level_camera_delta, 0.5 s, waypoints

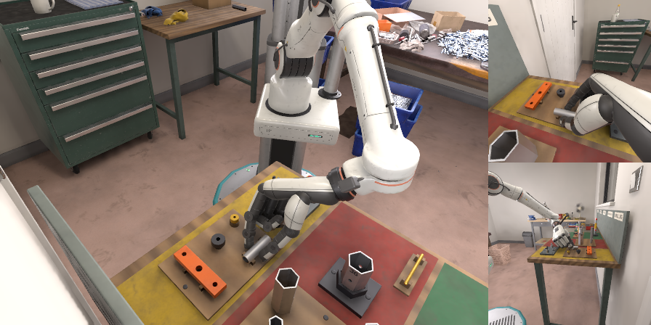R 44 531 373, -41 80 -44, -73 1 68, 5, tips 24 48 177, 25 85 179, 6 62 105, -14 57 94, -30 56 85. Base. Camera 556, 2 64 77, 100 -2 0

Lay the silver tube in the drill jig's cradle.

R500484504501500500495t498511497i499490496m502500492r500500493l501501493
